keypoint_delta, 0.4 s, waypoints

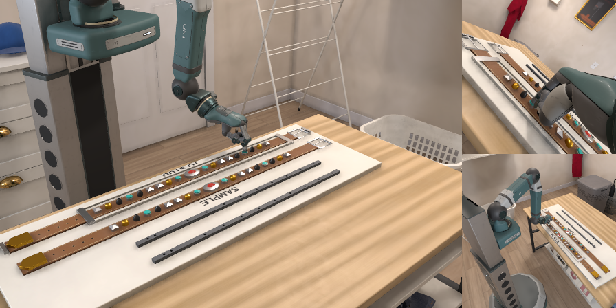R 36 621 1202, 33 94 -11, 77 -34 -54, 0, tips 21 44 80, 18 48 125, 6 43 74. Base. Camera 1382, 0 47 88, 100 0 0

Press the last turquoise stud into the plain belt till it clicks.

R521490514498501503499501505t500500500i499500500m500500501 B500500500
